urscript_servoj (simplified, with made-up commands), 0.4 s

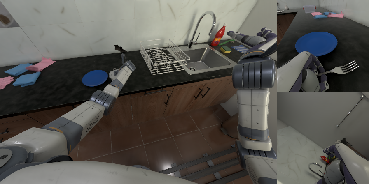R joints 38 30 -14 130 -18 -81 126, 596 -299 1284, 97 22 9, 22 -97 4, 96, tips 15 -12 123, 21 106 124, 4 106 125, -13 107 122, -28 104 102. L joints 55 1 -16 37 -33 -91 137, 731 328 859, 48 24 -85, 47 -89 1, 0, tips 18 -34 107, 19 -54 109, 6 -44 67, -10 -42 60, -21 -40 54. Torso joints 714. Base. Camera 126 14 1422, 64 12 -76, 19 -98 0
right: servoj([0.6564, 0.5198, -0.2462, 2.2622, -0.3083, -1.4082, 2.2022])
right: rq_move(0)
right: set_thumb([0.015, -0.012, 0.123])
right: set_index([0.021, 0.106, 0.124])
right: set_middle([0.004, 0.106, 0.125])
right: set_ring([-0.013, 0.107, 0.122])
right: set_little([-0.028, 0.104, 0.102])
left: servoj([0.9566, 0.0187, -0.2810, 0.6422, -0.5834, -1.5870, 2.3907])
left: rq_move(255)
left: set_thumb([0.018, -0.034, 0.107])
left: set_index([0.019, -0.054, 0.109])
left: set_middle([0.006, -0.044, 0.067])
left: set_ring([-0.010, -0.042, 0.060])
left: set_little([-0.021, -0.040, 0.054])
set_torso([0.714])
set_base([0.000, 0.000, 0.0000])

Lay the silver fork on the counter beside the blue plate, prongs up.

left: servoj([0.9562, 0.0189, -0.2808, 0.6432, -0.5836, -1.5876, 2.3903])
left: rq_move(206)
left: set_thumb([0.017, -0.023, 0.106])
left: set_index([0.017, -0.070, 0.108])
left: set_middle([0.006, -0.044, 0.069])
left: set_ring([-0.010, -0.042, 0.062])
left: set_little([-0.021, -0.039, 0.056])
set_base([0.000, 0.000, -0.0001])
